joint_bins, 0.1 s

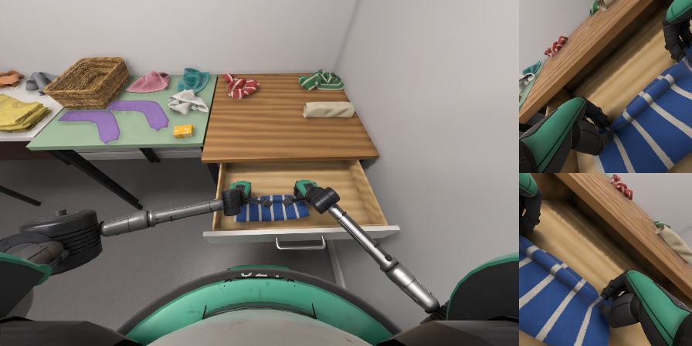R joints 0 28 -29 102 3 -51 33, 421 -160 704, 0 0 -100, 100 10 0, 1, tips 17 43 122, 21 59 126, 3 59 125, -13 58 122, -31 60 111. L joints 40 34 -84 97 3 -59 78, 417 53 703, 0 -1 -100, -99 11 0, 4, tips 16 -40 123, 21 -58 126, 4 -60 125, -14 -58 123, -30 -60 111. Torso joints 304. Base. Head 0 52. Camera 102 0 1349, 57 0 -82, 0 -100 0

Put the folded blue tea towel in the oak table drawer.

129 128 128 127 128 128 128 128 128 124 128 128 131 127 128 129 128 128 127 128 128 128 128 128 128 128 127 128 128 128 123 128 130 128 128 125 127 128 126 128 129 129 128 128 129 128 128 128 128 128 128 128
